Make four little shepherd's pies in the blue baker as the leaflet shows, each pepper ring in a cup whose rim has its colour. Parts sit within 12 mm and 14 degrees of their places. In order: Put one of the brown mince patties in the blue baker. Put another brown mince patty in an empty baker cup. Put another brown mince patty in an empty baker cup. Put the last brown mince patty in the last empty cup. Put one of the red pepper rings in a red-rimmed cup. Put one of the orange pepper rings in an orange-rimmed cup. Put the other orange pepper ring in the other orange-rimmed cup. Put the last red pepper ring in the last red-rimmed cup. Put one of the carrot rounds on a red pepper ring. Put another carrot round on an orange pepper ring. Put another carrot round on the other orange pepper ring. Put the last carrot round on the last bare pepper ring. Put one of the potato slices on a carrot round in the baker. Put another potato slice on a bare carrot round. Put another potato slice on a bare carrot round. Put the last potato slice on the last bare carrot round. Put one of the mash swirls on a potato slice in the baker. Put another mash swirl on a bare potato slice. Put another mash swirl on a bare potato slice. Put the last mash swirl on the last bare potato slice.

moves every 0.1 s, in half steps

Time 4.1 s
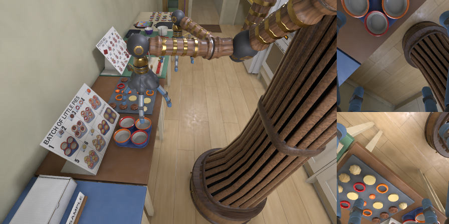C546 R510652526500600500491500400195t500390679i609500679m500609679r391500679e590604462 L468637399500600500509500600195t500610679i610500679m500390679r390500679e571572411

R503498498 L503498498
Rt500506500i494500500m500494500r506500500 L500500483500496500500
Rt500512500i489500500m500489500r511500500 L498500460500492500500
R500498497t500511500i489500500m500489500r511500500 L497502434500486500500
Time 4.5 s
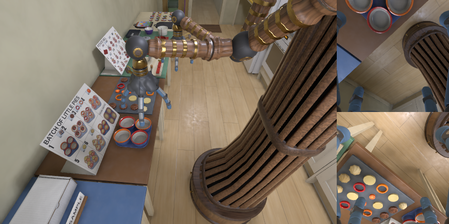C546 R510652526500600500491500400182t500399679i601500679m500601679r399500679e590604462 L467637394500600499505501600195t500610679i610500679m500390679r390500679e570573410

Rt500509500i489500500m500489500r511500500 L494506413500484500500
Rt500506500i489500500m500489500r511500500 L493506397500482500500
Rt500505500i489500500m500489500r511500500 L494506391501482502500
Rt500505500i489500500m500489500r511500500 L497506389501482502500
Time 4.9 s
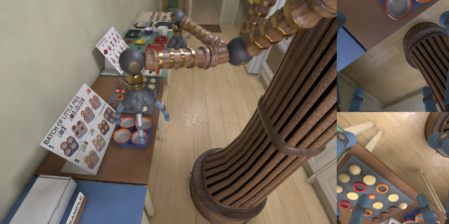C546 R509652525500600500491500400160t500408679i588500679m500588679r412500679e589604462 L465638372500600500491500600195t500610679i610500679m500390679r390500679e565576405

Rt500507500i489500500m500489500r511500500 L500506390500480500500
Rt500508500i489500500m500489500r511500500 L502506390500480500500
Rt500508500i489500500m500489500r511500500 L505506390500482500500
Rt500508500i489500500m500489500r511500500 L511506391498482501500
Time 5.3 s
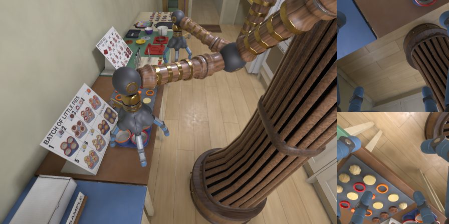C546 R509652526500600500491500400137t500417679i574500679m500574679r426500679e589604462 L465640348500600501477499597195t500610679i610500679m500390679r390500679e557579399

Rt500509500i489500500m500489500r511500500 L515508391498482501500
Rt500509500i488500500m500488500r512500500 L521506392500482500500
Rt500509500i488500500m500488500r512500500 L526506393500482500500
Rt500510500i488500500m500488500r512500500 L532508393498482501500
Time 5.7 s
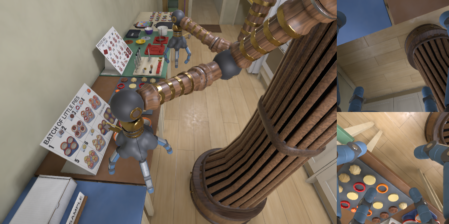C546 R509652525500600500491500400112t500429679i561500679m500561679r439500679e589604462 L470642324500600501463499593195t500610679i610500679m500390679r390500679e550582391

Rt500511500i487500500m500487500r513500500 L537508397498480501500
Rt500512500i487500500m500487500r513500500 L544506400500480500500
Rt500512500i494500500m500494500r506500500 L549506401499482498500
Rt500513500i494500500m500494500r506500500 L553508403497482500500
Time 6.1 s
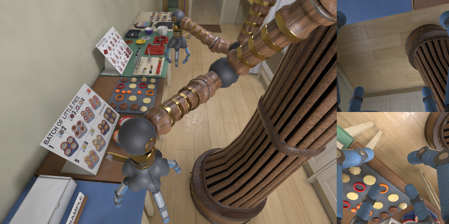C546 R509652525500600500491500400085t500444679i548500679m500548679r452500679e589604462 L480643302500600500450500587195t500610679i610500679m500390679r390500679e546584382

Rt500513500 L557508405498482501500
R504498499500506500500t500504499i491500498m500491498r509500498 L564508410500482500500
R510500503500516500500t500512496i480500493m500480493r520500493 L569508414500482500500
R513502508500524500500t500504499i496500499m500496499r504500499 L572508419500482500500
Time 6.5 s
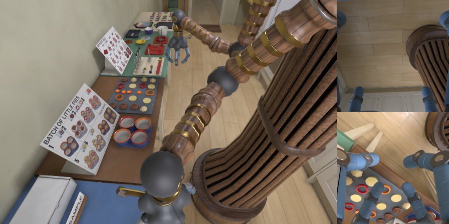C546 R511652526500600500483500401058t500457677i535500676m500535676r465500676e590604462 L494645282500600500438499579195t500610679i610500679m500390679r390500679e544588373

R517502510500532500500t500502501i506500502m500506502r494500502 L576508421500480500500
R519504513501534502500t500497502 L580508426497480500500
R520504515501534502500 L586508431497482500500
R522504516500536500500 L589508439500482500500
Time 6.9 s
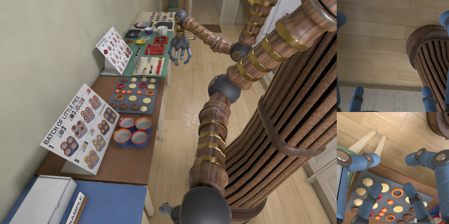C546 R514653529500600500458500409069t500455679i544500679m500544679r456500679e591604462 L511647266500600500428500569195t500610679i610500679m500390679r390500679e544590365

R523504515500536500500 L593508441500482500500e510516463
R522504514500534500500 L596508448500482500500e514516468
R520504515500534500500 L601508455499482498500e513512473
R520506515502536499500 L602508464499482498500e511510477
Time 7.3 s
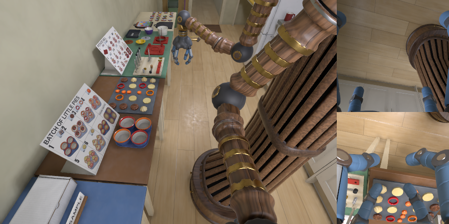C546 R519654533500600500435500424070t500455679i544500679m500544679r456500679e592604462 L533649256500600500419500558195t500610679i610500679m500390679r390500679e546594358

R522506514502536499500 L604510470500482500500e512510479
R520504515500534500500 L607510475500480500500e512508479
R522504516500534500500 L607508478499480498500e512508479
R520504515500534500500 L605508481499482498500e512508479
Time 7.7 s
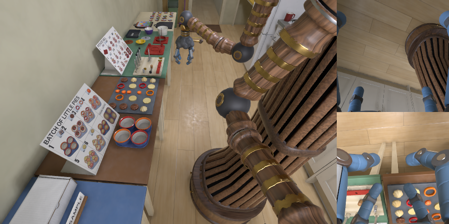C546 R523656536500600500417500445070t500455679i544500679m500544679r456500679e593604461 L556651250499600500411500545195t500610679i610500679m500390679r390500679e549596353

R519504513500534500500 L601508487502482499500e513508476
R517504513500532500500 L589508490502484499500e501504477
R514504510500526500500 L570506492500486500500e483496480
R509500506500516500500 L541504495499490498500e480494485
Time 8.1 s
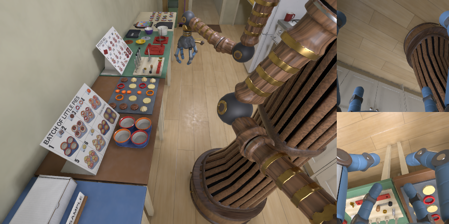C546 R526657539500600500407500464070t500455679i544500679m500544679r456500679e594604462 L574653248499600500406499535195t500610679i610500679m500390679r390500679e549596348

L516502498
hold
hold
L503498500500500500500
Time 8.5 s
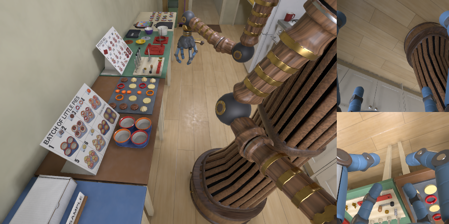C546 R526657539500600500406500465070t500455679i544500679m500544679r456500679e594605462 L574653248500600500406500534195t500610679i610500679m500390679r390500679e547596347

hold
hold
R504498499
hold
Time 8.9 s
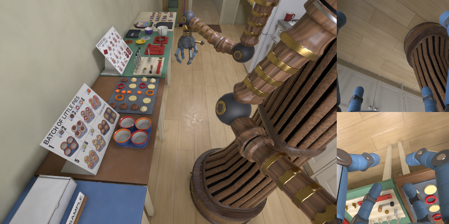C546 R527656539500600500406500465070t500455679i544500679m500544679r456500679e594605462 L574653248500600500406500534195t500610679i610500679m500390679r390500679e547596347

hold
L502500499
B502497503
B506488512
B511477525
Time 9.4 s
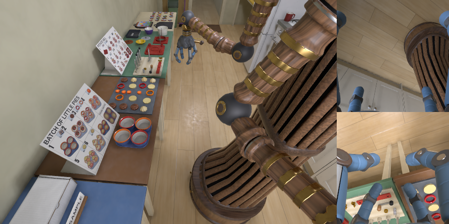C546 R524656539500600500407500464070t500455679i544500679m500544679r456500679e592605463 L576653249500600500405500532195t500610679i610500679m500390679r390500679e547596348

R499504506500502500500 B517466537
B523458546
B527451552
B529447557
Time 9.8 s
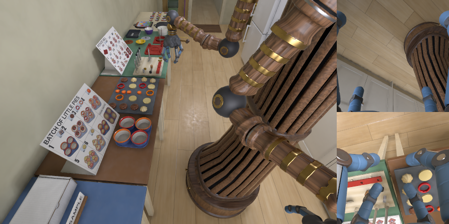C546 R497656544500600500412500452070t500455679i544500679m500544679r456500679e574605478 L587653264500600500402500519195t500610679i610500679m500390679r390500679e545596358

B530445560
B530447560
B528450556
B525455550
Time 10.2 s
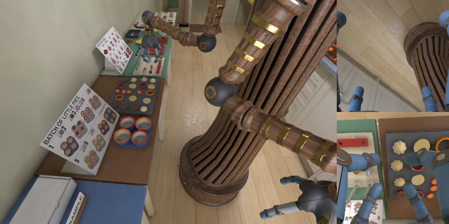C546 R459657545500600500422500437070t500455679i544500679m500544679r456500679e548605493 L598653286500600500400500501195t500610679i610500679m500390679r390500679e541596370

B520462542
B515471532
B509482520
B504493508
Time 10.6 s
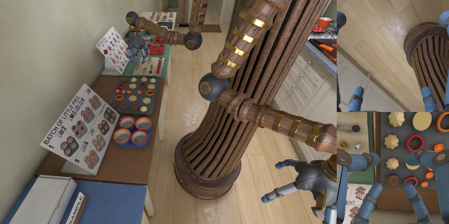C546 R438657543500600500429500430070t500455679i544500679m500544679r456500679e532605500 L603652299500600499400500491195t500610679i610500679m500390679r390500679e538596377

hold
hold
hold
hold
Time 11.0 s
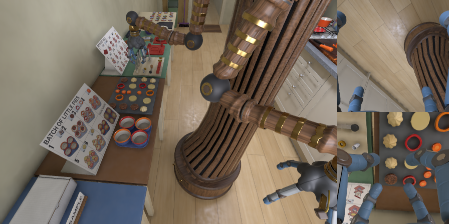C546 R439656541500600500429500429070t500455679i544500679m500544679r456500679e532605500 L604653298500600500400500491195t500610679i610500679m500390679r390500679e538596377

hold
hold
hold
hold
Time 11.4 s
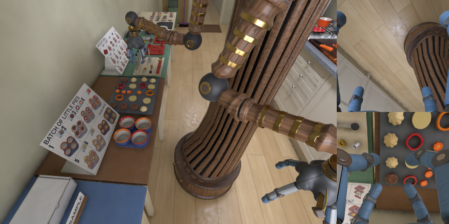C546 R438657542500600500429500429070t500455679i544500679m500544679r456500679e532605500 L603653298500600500400500491195t500610679i610500679m500390679r390500679e537596377

hold
R490512500
R474530501
R462546503
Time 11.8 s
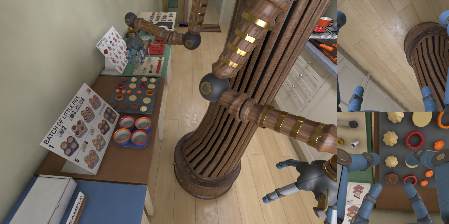C546 R435660542500600500429500429070t500455679i544500679m500544679r456500679e529604500 L604653298500600500400500491195t500610679i610500679m500390679r390500679e538596377

R452556505
R446562504
R442562503
R438560504
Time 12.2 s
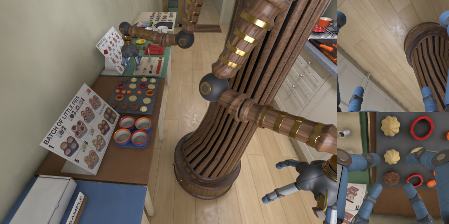C546 R423674543501600500429500429070t500455679i544500679m500544679r456500679e519603503 L603653298500600500400500491195t500610679i610500679m500390679r390500679e538596377

R434556504
R434548504500502502500
R438540504
R449528501
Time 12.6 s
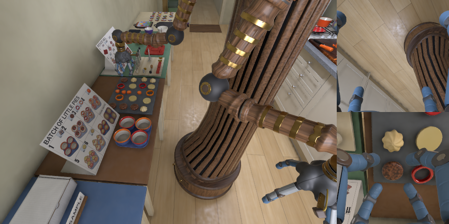C546 R408685544501600500428500430070t500455679i544500679m500544679r456500679e503598506 L604653298500600500400500491195t500610679i610500679m500390679r390500679e538596377

R464518501
R482506501
hold
hold
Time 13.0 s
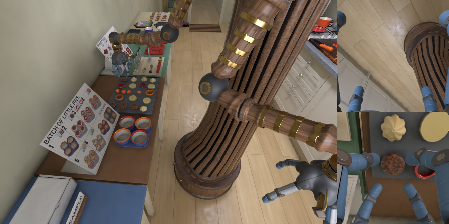C546 R403688544501600500428500430070t500455679i544500679m500544679r456500679e498596507 L603653298500600500400500491195t500610679i610500679m500390679r390500679e538596377

R502498500 L502500500
R500502500
R496520499
R494538499
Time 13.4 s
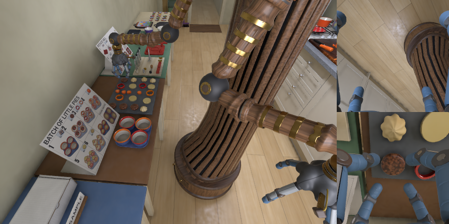C546 R402690544500600500429500430070t500455679i544500679m500544679r456500679e497596507 L604653298500600500400500491195t500610679i610500679m500390679r390500679e537596377

R496546499
R500542500
R502528500
R504516499
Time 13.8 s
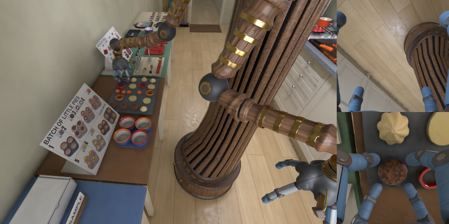C546 R401699544500600500429500430070t500455679i544500679m500544679r456500679e494594509 L603653298500600500400500491195t500610679i610500679m500390679r390500679e537596377

hold
hold
hold
hold
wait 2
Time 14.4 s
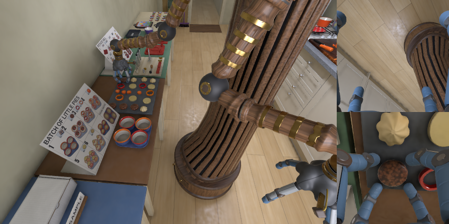C546 R402700544500600500429500430070t500455679i544500679m500544679r456500679e494594509 L603653298500600500400500491195t500610679i610500679m500390679r390500679e537596377

Rt500505500i495500500m500495500r505500500
hold
Rt500505500i494500500m500494500r506500500
Rt500505500i494500500m500494500r506500500
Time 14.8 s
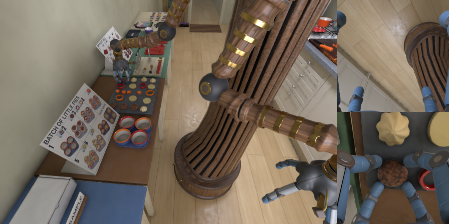C546 R402700544500600500429500430059t500461679i539500679m500539679r461500679e494594509 L603653298500600500400500491195t500610679i610500679m500390679r390500679e537596377

Rt500505500i494500500m500494500r506500500
Rt500505500i494500500m500494500r506500500
Rt500501500i498500499m500498499r502500499
Rt500503498i494500497m500494497r506500497
Rt500505497i492500496m500491496r509500496
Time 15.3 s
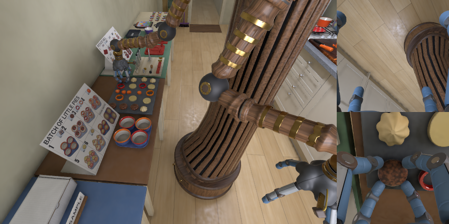C546 R402700544500600500429500430052t500464679i536500679m500536679r464500679e494594509 L603653298500600500400500491195t500610679i610500679m500390679r390500679e537596377

Rm500492497r508500497
R502492500
R502480500
R502464500
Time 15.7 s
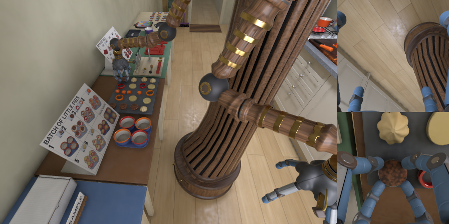C546 R402697544500600500428500430051t500465678i535500678m500535679r465500679e494594508 L603653298500600500400500491195t500610679i610500679m500390679r390500679e537596377

R504444497
R510436478
R519444448
R530464419
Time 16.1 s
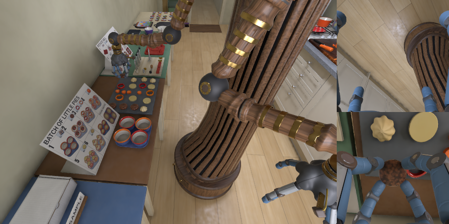C546 R404685536500600500428500430050t500465678i534500678m500535679r465500679e501598505 L603653298500600500400500491195t500610679i610500679m500390679r390500679e537596377

R534484402
R536496398
R536500398
R536502398
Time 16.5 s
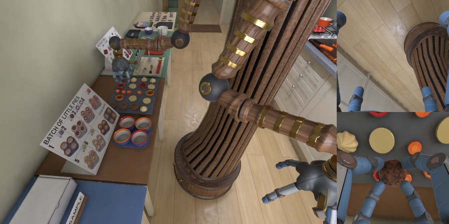C546 R411684513500600501428500430050t500465678i534500678m500534678r466500679e513602499 L604653298500600500400500491195t500610679i610500679m500390679r390500679e537596377

R536502398
R536500398
R536500400
R536500400
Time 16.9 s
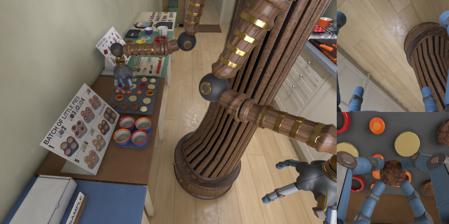C546 R419684491500600501428500430049t500465678i534500678m500534678r466500678e522604495 L604653298500600500400500491195t500610679i610500679m500390679r390500679e537596377

R534500400
R534500400
R534500398
R534500400
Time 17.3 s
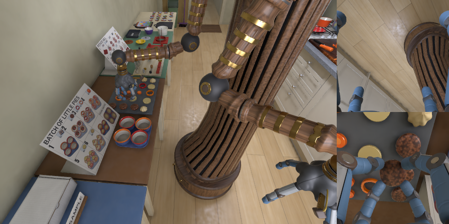C546 R426684468500600501428500430049t500465678i534500678m500534678r466500678e527604493 L604653298500600500400500491195t500610679i610500679m500390679r390500679e537596377

R536500400
R536500400
R534498400
R534498402
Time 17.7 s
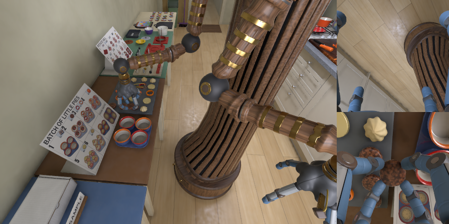C546 R434685445500600501428500430049t500465678i534500678m500534678r466500678e528604491 L604653298500600500400500491195t500610679i610500679m500390679r390500679e537596377

R534500402
R534500400
R534498400
R534498400i495499499r506501498
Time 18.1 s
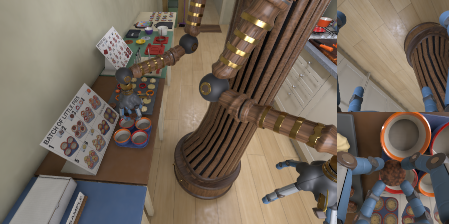C546 R441685422500600501428500430048t500466678i534500678m500534678r466500678e524603487 L604653298500600500400500491195t500610679i610500679m500390679r390500679e537596377

R534500402
R533498404
R532498411
R527498426
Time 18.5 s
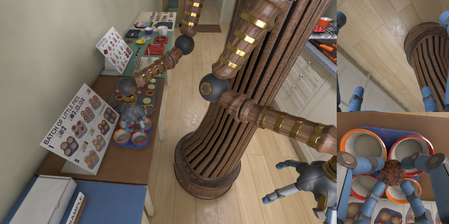C546 R448685401500600501428501430048t500466678i534499679m501534678r467500678e518601480 L604653298500600500400500491195t500610679i610500679m500390679r390500679e537596377

R522498443
R514498465
R506498489
hold
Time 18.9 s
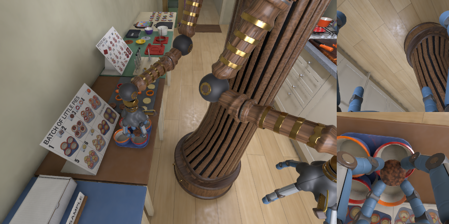C546 R450685395500600500428500430048t500466678i534499679m501534678r467500678e515600476 L604653298500600500400500491195t500610679i610500679m500390679r390500679e537596377

R501498504i495501498m499494498r505500498
hold
hold
hold
R499498504
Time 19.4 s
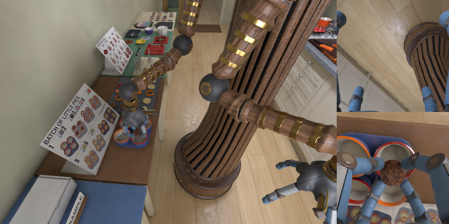C546 R450685395500600500428500430048t500466678i533500678m500533678r467500678e515600476 L604653298500600500400500491195t500610679i610500679m500390679r390500679e537596377

hold
hold
hold
R504526497
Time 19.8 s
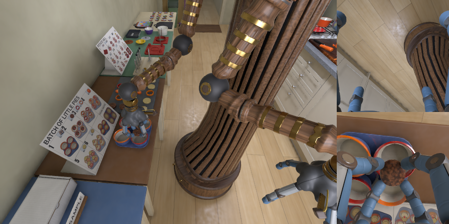C546 R450686395500600500428500430048t500466678i533500678m500533678r467500678e515600476 L604653298500600500400500491195t500610679i610500679m500390679r390500679e537596377

R505548493
R504542497
R502522502
R503508504
